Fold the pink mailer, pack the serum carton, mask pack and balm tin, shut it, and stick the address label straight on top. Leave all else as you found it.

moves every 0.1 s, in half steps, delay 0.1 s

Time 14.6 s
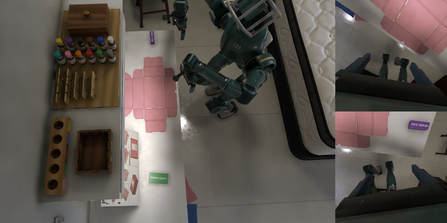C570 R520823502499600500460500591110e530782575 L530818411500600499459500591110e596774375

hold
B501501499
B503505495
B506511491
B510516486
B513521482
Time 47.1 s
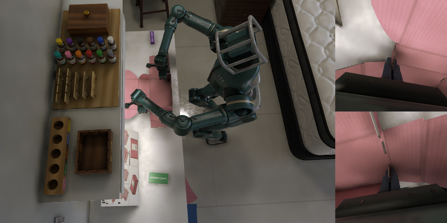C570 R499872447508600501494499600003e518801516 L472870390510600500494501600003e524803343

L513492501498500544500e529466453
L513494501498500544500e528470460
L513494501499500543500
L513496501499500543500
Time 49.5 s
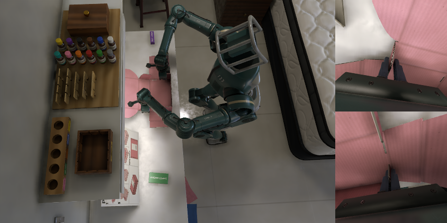C570 R499872447508600500494500600003e518801516 L473870390500600500494500600014e526799339

L500502500500500497500
L506502500501500482500
L511502499503500464500
L513500501504500457500
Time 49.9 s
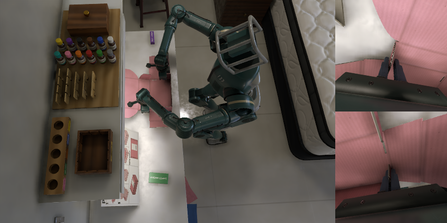C570 R499872447508600500494500600003e518801516 L473870390505600500494500600015e525800341

L514498502503500455500
L516498501502502456500
L514498502502502459495
L509498502502500474500
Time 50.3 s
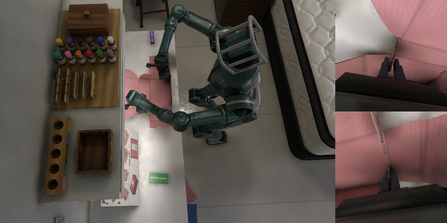C570 R499872447508600500494500600003e518801516 L475869390533594502494500600015e521807352

L503500500501500490497
L500500497499500499497
hold
L500500503500500500497
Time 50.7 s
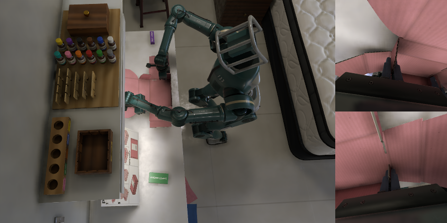C570 R499872447508600500494500600003e518801516 L477869390547588503494500600004e519811358

hold
L500500503501498501500
L500500503502498504505
L503500503501498517500e507470460
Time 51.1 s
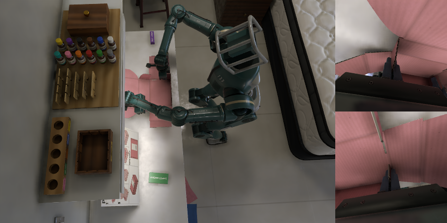C570 R499872447508600500494500600003e518801516 L477869390547588502495501600002e519810359

L506500503499498531500
L513500501499496543500
L513500501499498548500
L513500501500498551500
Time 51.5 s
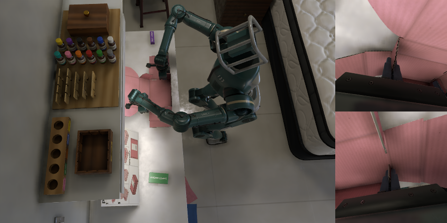C570 R499872447508600500494500600003e518801516 L479869390529596500495501600003e523803346

L513502501498498552500
L513504501498498552500
L513506501498500552500e531468460
L511508499498500552500
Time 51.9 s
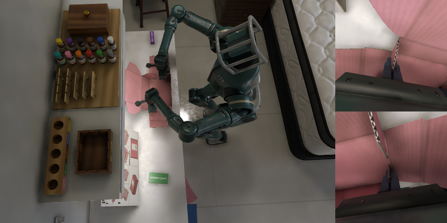C570 R498872447508600500494500600003e518801516 L481870390496600499494501600003e530795333

L511510499498500552500
L508512500497500551500
L508512500497500548500
L506510500496498543500
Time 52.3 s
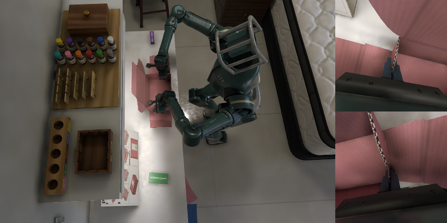C570 R499872447508600501494500600003e518801516 L484872390455590497494500600003e534792328

L504508501497500536500
L501504501498500523500
hold
hold
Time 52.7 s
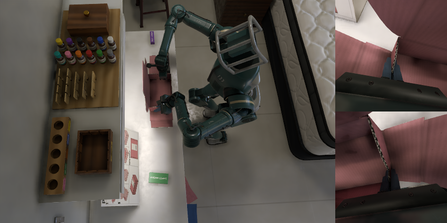C570 R499872447507600501494499600003e518800516 L486873391438578496493500600003e533795328

hold
R500498497498500496516
hold
hold
